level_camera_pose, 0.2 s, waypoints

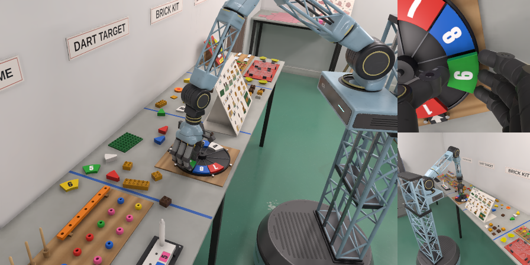R 9 780 1039, -4 100 -3, -62 -5 -79, 40, tips 0 -32 176, 30 28 178, 0 31 178, -30 28 178. Base. Camera 826, 3 53 85, 100 -6 0
R502695510496600497438495421040t500500500i500500500m500500500r500500500 B500500500

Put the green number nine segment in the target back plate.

R502695510496600497438495421025t500504499m500495499
